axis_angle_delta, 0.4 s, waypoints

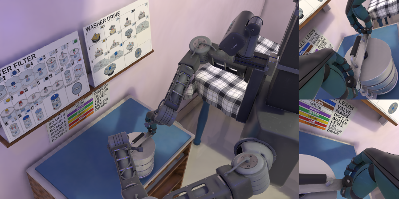R 467 -90 197, 0 0 -100, 64 -77 0, 28, tips 16 25 124, 25 67 126, 6 69 125, -11 42 56. L 525 90 196, 0 1 -100, -37 93 1, 29, tips 15 -24 125, 24 -68 126, 6 -68 125, -10 -43 55. Base. Camera 156 933 1390, 23 -69 -68, -93 -37 7

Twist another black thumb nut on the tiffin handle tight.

right position: 0.1 -0.1 0.1; rotation: 0.01 0.00 1.00 40.1; gripper: 2.9; thumb: 0.0 -0.1 0.0; index: 0.0 0.2 0.0; middle: 0.0 -0.1 0.0; ring: 0.1 -0.2 0.6
left position: 0.0 -0.1 0.1; rotation: -0.01 0.00 1.00 36.0; gripper: 3.1; thumb: 0.0 0.1 -0.1; index: 0.0 -0.1 -0.1; middle: 0.0 -0.2 0.0; ring: 0.0 0.3 0.9
base: 0.0 0.0 0.0
